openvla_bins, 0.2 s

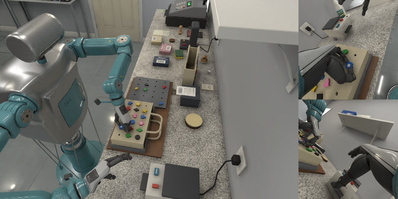R -113 261 728, 66 14 74, 52 -80 -30, 96, tips 15 -12 123, 21 106 124, 4 106 125. L -138 142 944, -19 69 69, -72 -58 39, 12, tips 17 -27 106, 18 -63 108, 7 -44 66. Base. Camera 859, 0 -70 -72

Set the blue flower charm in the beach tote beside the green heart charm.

128 128 128 128 128 128 255 128 128 128 128 128 128 128 128 128 128 128 128 128 128 128 31 128 130 129 128 125 128 128 129 128 128 128 128
